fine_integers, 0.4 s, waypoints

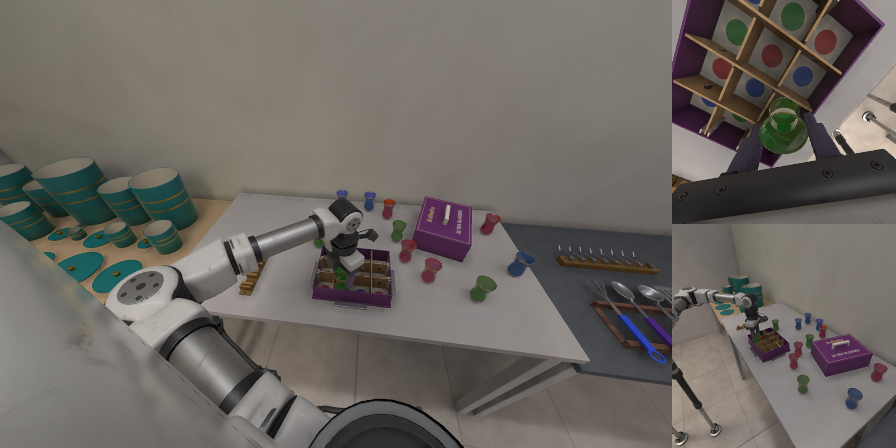R 599 216 85, 0 0 -100, -40 -92 0, 50. Base. Camera 244 41 626, 66 37 -65, 49 -87 0
59888,21583,8452,30756,-6356,22,5042,0,0,0

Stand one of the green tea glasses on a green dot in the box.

59874,21541,7210,30758,-6365,35,6542,-23,-2,0
